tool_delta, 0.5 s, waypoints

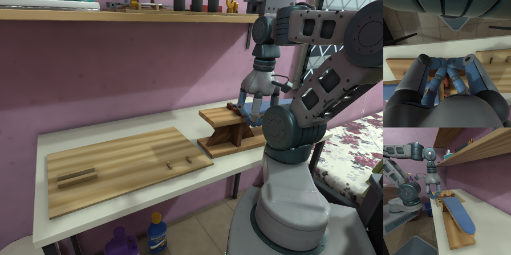R 208 297 648, 0 100 -1, -94 0 34, 6, tips 0 -13 157, 13 0 156, 0 12 156, -12 0 157. Base. Camera 447, 1 45 89, 100 -3 0

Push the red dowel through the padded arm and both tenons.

R478521500500500501502t500499501i501500501m500501501r499500501 B500500500
